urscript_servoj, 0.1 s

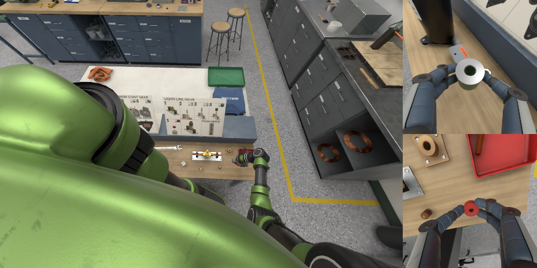R joints -10 3 72 40 -83 74, 434 -90 852, 1 0 -100, 30 -95 0, 18, tips 0 -17 144, 12 17 146, -12 19 146. L joints 91 -28 90 77 -48 13, 170 526 892, 10 78 -62, 99 -12 1, 38, tips 0 28 145, 12 -27 147, -12 -28 146. Torso joints 832. Base. Head 29 63. Camera 88 30 1818, 40 22 -89, 48 -88 0
servoj([-0.1699, 0.0528, 1.2530, 0.6941, -1.4501, 1.2892]) # right
rq_move(218) # right
set_thumb([0.000, -0.017, 0.144]) # right
set_index([0.012, 0.017, 0.146]) # right
set_middle([-0.012, 0.019, 0.146]) # right
servoj([1.5963, -0.4903, 1.5648, 1.3439, -0.8447, 0.2242]) # left
rq_move(178) # left
set_thumb([0.000, 0.028, 0.145]) # left
set_index([0.012, -0.027, 0.147]) # left
set_middle([-0.012, -0.028, 0.146]) # left
set_torso([0.832])
set_base([0.000, 0.000, 0.0000])
set_head([0.4975, 1.1011])

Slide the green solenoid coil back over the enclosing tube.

servoj([-0.2260, 0.0893, 1.2783, 0.6626, -1.5925, 1.2123]) # right
rq_move(249) # right
set_thumb([0.000, -0.006, 0.140]) # right
set_index([0.012, 0.009, 0.143]) # right
set_middle([-0.012, 0.007, 0.142]) # right
servoj([1.4117, -0.5139, 1.6874, 1.2195, -0.8958, 0.4686]) # left
rq_move(208) # left
set_thumb([0.000, 0.012, 0.140]) # left
set_index([0.012, -0.013, 0.143]) # left
set_middle([-0.012, -0.014, 0.142]) # left
set_base([0.000, 0.000, -0.0001])
